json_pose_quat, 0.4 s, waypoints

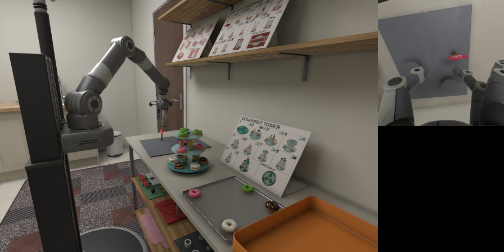R 566 348 922, -1 0 -100, 25 97 -1, 57, tips 0 -41 176, 30 122 159, 0 39 178, -30 125 157. Base. Camera 52 -991 1246, 46 85 -24, 88 -48 0
{"arm": {"position": [0.566, 0.348, 0.922], "rotation": [0.003, -0.126, -0.992, 0.003], "gripper": 0.057, "thumb": [0.000, -0.041, 0.176], "index": [0.030, 0.122, 0.159], "middle": [0.000, 0.039, 0.178], "ring": [-0.030, 0.125, 0.157]}, "base": [0.000, 0.000, 0.000]}

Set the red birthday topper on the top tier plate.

{"arm": {"position": [0.570, 0.406, 0.889], "rotation": [0.001, -0.035, -0.999, 0.001], "gripper": 0.058, "thumb": [0.000, -0.042, 0.176], "index": [0.030, 0.126, 0.156], "middle": [0.000, 0.040, 0.178]}}
